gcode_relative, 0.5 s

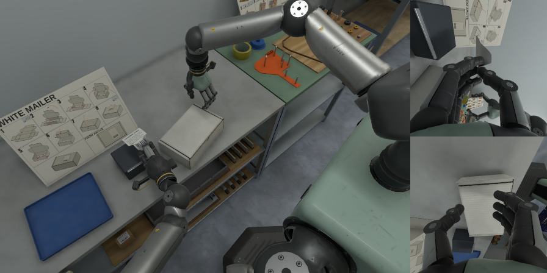R 652 -144 169, -1 0 -100, -99 -14 1, 55, tips 0 -37 145, 23 36 147, 0 36 146, -23 36 146. L 618 157 197, 95 -25 -20, 20 -3 98, 0, tips 0 7 144, 23 1 145, 0 -7 147, -23 1 145. Base. Camera 146 351 961, 39 -40 -83, -73 -68 -2

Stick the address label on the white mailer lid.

T1 G91 G1 X25.7 Y-5.3 Z-0.8 A0.0 B0.0 C0.0 S55.8
T2 G91 G1 X-11.4 Y-93.5 Z66.8 A-0.2 B4.3 C5.5 S0.3
